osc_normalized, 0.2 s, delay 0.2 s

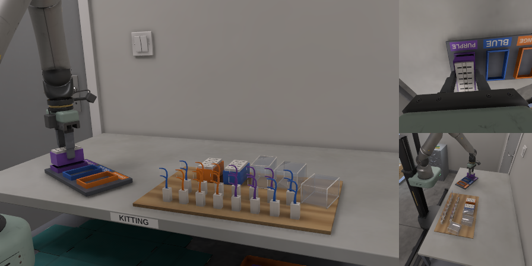R 491 162 61, -1 0 -100, -41 -91 0, 43. Base. Camera -343 -639 359, 88 41 -23, 41 -91 -5

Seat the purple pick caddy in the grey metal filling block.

[0.001, 0.000, -0.041, 0.000, 0.000, 0.000, 0.27, 0.000, 0.000, 0.000]
